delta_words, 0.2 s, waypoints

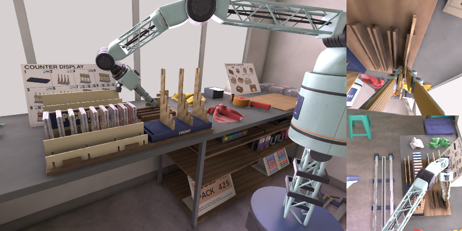R -112 288 1011, 59 71 39, -55 0 84, 15. Base. Camera 354, 1 34 94, 100 -4 0

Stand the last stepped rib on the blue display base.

R right 1 tipaway 0 close 15 B500500500
